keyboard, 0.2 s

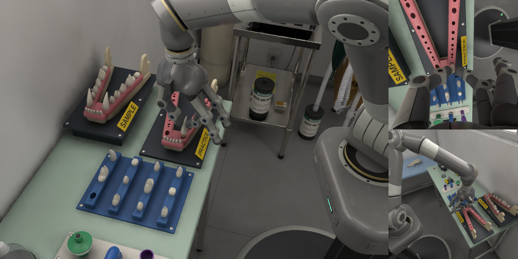R 7 641 694, 9 100 -4, 91 -10 -41, 4, tips 0 -15 176, 30 98 175, 0 13 178, -30 98 175. Base. Camera 746, 3 70 72, 100 -5 0

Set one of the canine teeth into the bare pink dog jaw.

> f4 x4
